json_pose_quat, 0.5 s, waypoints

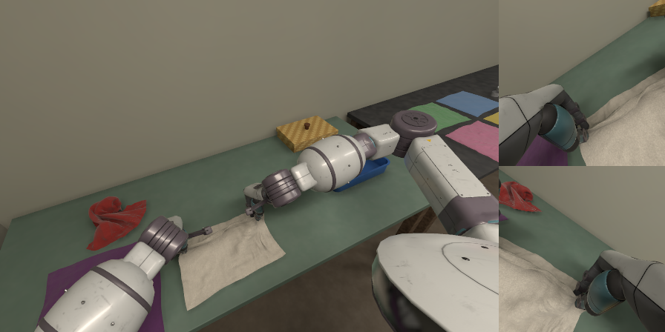R 684 -62 92, -1 0 -100, 99 -14 -1, 0, tips 21 48 154, 33 63 155, 6 63 155. L 724 204 91, 0 0 -100, -99 13 0, 0, tips 22 -50 152, 31 -67 155, 6 -63 152. Base. Camera 241 233 773, 64 -41 -65, -57 -82 -5
{"right": {"position": [0.684, -0.062, 0.092], "rotation": [0.005, -0.755, -0.656, 0.002], "gripper": 0.000, "thumb": [0.021, 0.048, 0.154], "index": [0.033, 0.063, 0.155], "middle": [0.006, 0.063, 0.155]}, "left": {"position": [0.724, 0.204, 0.091], "rotation": [0.002, -0.658, 0.753, -0.001], "gripper": 0.000, "thumb": [0.022, -0.050, 0.152], "index": [0.031, -0.067, 0.155], "middle": [0.006, -0.063, 0.152]}, "base": [0.000, 0.000, 0.000]}

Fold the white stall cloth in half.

{"right": {"position": [0.685, -0.062, 0.099], "thumb": [0.025, 0.074, 0.143], "index": [0.029, 0.046, 0.148], "middle": [0.007, 0.053, 0.151]}, "left": {"position": [0.723, 0.205, 0.096], "thumb": [0.024, -0.070, 0.144], "index": [0.029, -0.052, 0.148], "middle": [0.006, -0.061, 0.151]}}
